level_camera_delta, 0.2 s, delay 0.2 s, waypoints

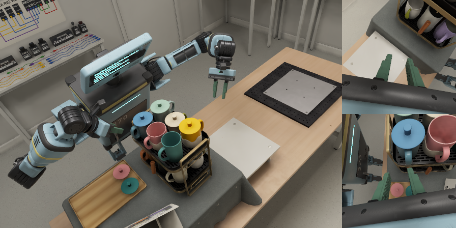R -332 694 666, 38 79 48, 78 0 -63, 37. L 94 785 888, -23 82 -53, -92 0 40, 31. Base. Camera 1237, -11 69 71, 99 16 0

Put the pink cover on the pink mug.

R437577476505499496500 L500500500500501499500 B500500500
